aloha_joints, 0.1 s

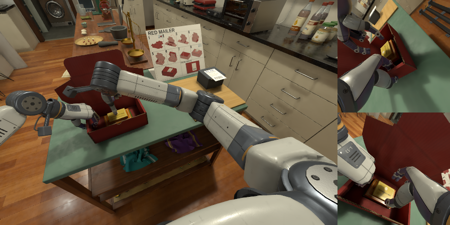R joints 68 13 -62 96 32 -95 60, 604 13 893, 5 1 -100, 100 5 5, 66, tips 15 6 124, 23 87 125, 7 87 125, -10 40 65, -21 39 59. L joints 66 41 -64 91 86 -66 -40, 589 129 825, 15 6 -99, -17 99 3, 5, tips 14 -39 123, 23 -58 125, 7 -60 125, -10 -43 56, -22 -42 51. Torso joints 576. Base. Camera 123 -32 1289, 63 -28 -72, -40 -91 0
[1.154, 0.711, -1.120, 1.596, 1.510, -1.161, -0.704, 0.05, 0.014, -0.039, 0.123, 0.023, -0.058, 0.125, 0.007, -0.060, 0.125, -0.010, -0.043, 0.056, -0.022, -0.042, 0.051, 1.191, 0.232, -1.077, 1.668, 0.562, -1.667, 1.046, 0.68, 0.015, 0.006, 0.124, 0.023, 0.087, 0.125, 0.007, 0.087, 0.125, -0.010, 0.040, 0.065, -0.021, 0.039, 0.059, 0.576, 0.000, 0.000, 0.000]

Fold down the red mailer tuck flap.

[1.150, 0.710, -1.123, 1.591, 1.509, -1.160, -0.707, 0.00, 0.017, -0.052, 0.118, 0.022, -0.053, 0.123, 0.007, -0.055, 0.124, -0.010, -0.043, 0.056, -0.022, -0.042, 0.051, 1.190, 0.231, -1.078, 1.665, 0.563, -1.665, 1.044, 0.68, 0.015, 0.005, 0.124, 0.023, 0.087, 0.125, 0.007, 0.087, 0.125, -0.010, 0.040, 0.066, -0.021, 0.039, 0.059, 0.576, 0.000, 0.000, 0.000]
